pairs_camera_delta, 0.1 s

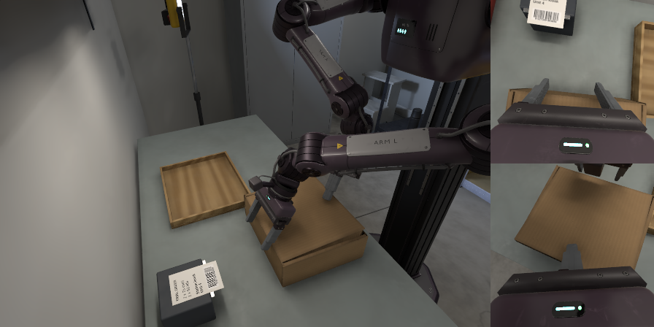R 233 90 781, -35 93 11, -74 -34 58, 0. L 33 176 723, -41 83 37, -37 -52 77, 90. Base. Camera 647, -6 -82 -56

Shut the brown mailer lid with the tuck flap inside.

R: position x=+3 y=+13 z=+10 rotation rx=+0.1 ry=+0.0 rz=-0.1 grip=+1 | L: position x=-11 y=-19 z=-19 rotation rx=+3.6 ry=-6.2 rz=-0.7 grip=-40 | base forward=+0 left=+0 turn_left=+0.0
